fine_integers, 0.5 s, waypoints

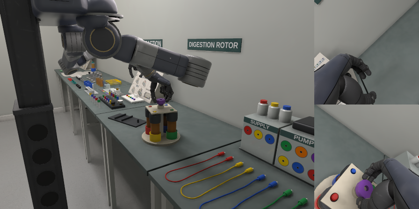R 400 -5 975, 0 0 -100, 99 -11 0, 41, tips 15 18 124, 24 74 125, 6 74 125, -9 41 57, -22 40 52. L 454 378 1033, 0 0 -100, -99 16 0, 36, tips 15 -21 124, 24 -72 126, 6 -73 125, -10 -40 66, -21 -39 60. Base. Camera -102 -842 1245, 48 83 -29, 87 -50 -1
39957,-484,97452,23408,20876,15,4056,1485,1841,12441,2380,7377,12542,554,7417,12520,-942,4098,5729,-2199,4031,5164,45395,37847,103293,20369,-23897,45,3635,1456,-2119,12391,2369,-7238,12557,607,-7270,12522,-990,-4016,6609,-2116,-3885,5966,0,0,0

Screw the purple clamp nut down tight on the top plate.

39857,-657,97452,10471,29628,-84,4478,1468,1692,12442,2376,7668,12540,655,7629,12515,-1040,3993,6376,-2080,3928,5689,45341,37747,103331,20399,-23931,6,3653,1468,-2101,12393,2371,-7243,12562,610,-7274,12518,-1002,-4059,6547,-2091,-3879,5965,-60,19,0
